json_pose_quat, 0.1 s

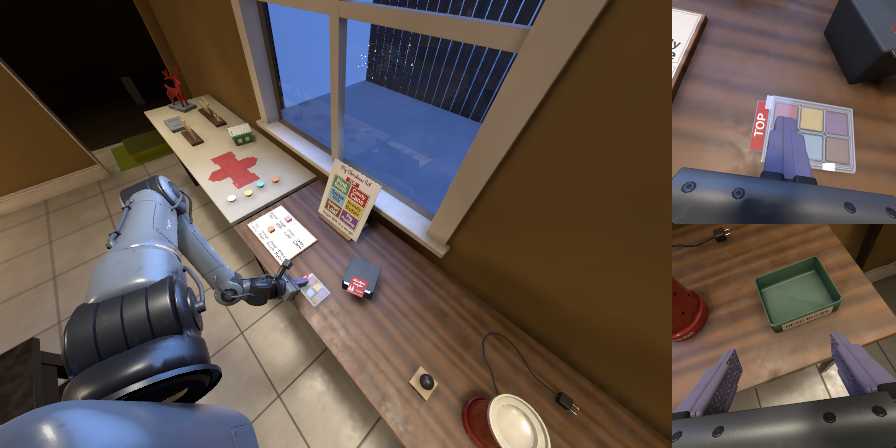R 371 -400 136, 71 -1 -71, -1 -100 0, 94. L 284 440 49, 70 12 -71, 18 -98 1, 0. Base. Head 59 51. Camera 199 65 838, 33 54 -77, 86 -51 0
{"right": {"position": [0.371, -0.400, 0.136], "rotation": [0.004, 0.924, -0.005, 0.382], "gripper": 0.094}, "left": {"position": [0.284, 0.440, 0.049], "rotation": [0.030, -0.920, -0.085, -0.382], "gripper": 0.000}, "base": [0.000, 0.000, 0.000], "head": [1.031, 0.882]}

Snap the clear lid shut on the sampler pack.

{"right": {"position": [0.371, -0.400, 0.137]}, "left": {"position": [0.287, 0.429, 0.074], "rotation": [-0.018, -0.907, -0.143, -0.395], "gripper": 0.025}}
